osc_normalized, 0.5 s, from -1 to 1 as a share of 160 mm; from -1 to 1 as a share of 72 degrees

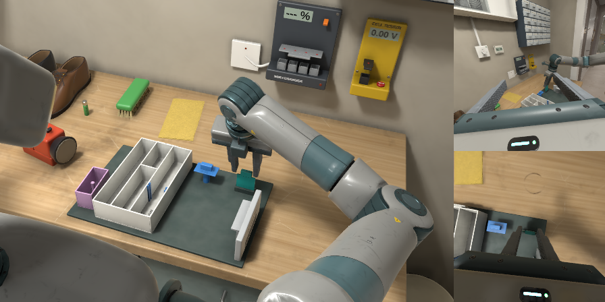R 688 -131 85, 34 -3 -94, -7 -100 1, 40. L 498 302 363, 64 -76 -7, -76 -64 3, 128. Base. Camera -114 -241 806, 75 15 -64, 23 -97 5

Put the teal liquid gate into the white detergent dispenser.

[0.000, 0.000, -0.023, 0.000, 0.000, 0.000, 0.37, 0.000, 0.000, 0.000, 0.000, 0.000, 0.000, -1.00, 0.000, 0.000, 0.000]
